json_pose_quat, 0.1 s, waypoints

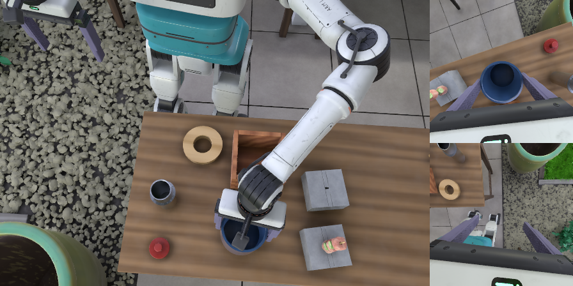R 320 -200 1136, 0 0 -100, 0 -100 0, 128. L 601 283 957, 15 0 -99, 0 -100 0, 112. Base. Camera 720 239 1770, -36 -9 -93, -23 97 0
{"right": {"position": [0.320, -0.200, 1.136], "rotation": [0.000, -1.000, 0.000, 0.000], "gripper": 0.128}, "left": {"position": [0.601, 0.283, 0.957], "rotation": [0.001, -0.997, 0.001, -0.076], "gripper": 0.112}, "base": [0.000, 0.000, 0.000]}

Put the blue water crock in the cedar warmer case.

{"right": {"position": [0.319, -0.199, 1.135]}, "left": {"position": [0.601, 0.283, 0.958], "rotation": [0.000, -0.997, 0.001, -0.075], "gripper": 0.094}}
